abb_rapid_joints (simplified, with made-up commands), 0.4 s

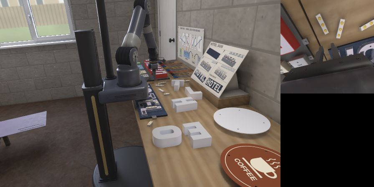R joints -55 47 102 1 32 56, 284 323 65, -1 0 -100, -3 -100 0, 27. Torso joints 565. Base. Camera 0 -1132 540, 10 92 -38, 99 -14 -7
MoveAbsJ [-54.9,46.8,101.8,1.0,31.7,55.5], v10, fine, tool0;
g_MoveTo 26.8;
Set_torso [565.2];
Set_base [0.0,0.0,0.0];

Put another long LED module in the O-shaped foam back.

MoveAbsJ [-44.9,53.1,88.0,0.1,38.9,47.9], v300, fine, tool0;
